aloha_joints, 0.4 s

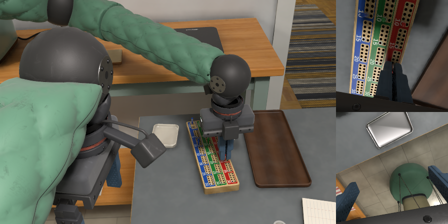R joints 74 21 -80 111 -103 99 -92, 634 95 246, 0 0 -100, 0 -100 0, 110. L joints 49 57 -61 91 68 -83 137, 782 461 42, 0 0 -100, 96 29 0, 3. Torso joints 775. Camera 799 -199 626, -18 80 -57, 98 18 -5
[0.855, 0.988, -1.066, 1.589, 1.190, -1.456, 2.394, 0.03, 1.294, 0.364, -1.397, 1.942, -1.795, 1.728, -1.605, 1.00, 0.775]

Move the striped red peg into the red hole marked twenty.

[0.853, 0.985, -1.067, 1.584, 1.189, -1.452, 2.392, 0.16, 1.294, 0.364, -1.397, 1.941, -1.795, 1.729, -1.606, 1.00, 0.775]
